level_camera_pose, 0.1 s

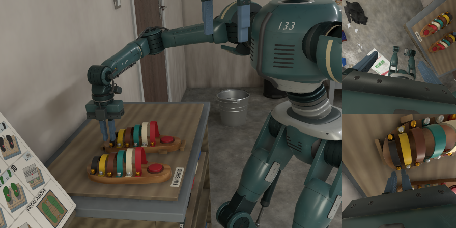R -240 532 1142, 0 100 1, 98 0 -18, 14. L 105 161 839, 0 100 0, -50 0 87, 110. Base. Camera 605, -3 38 93, 100 7 0
R440633535500600501598500482014 L526540460500600500450500587110 B500500500

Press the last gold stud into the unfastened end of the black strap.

R441621535
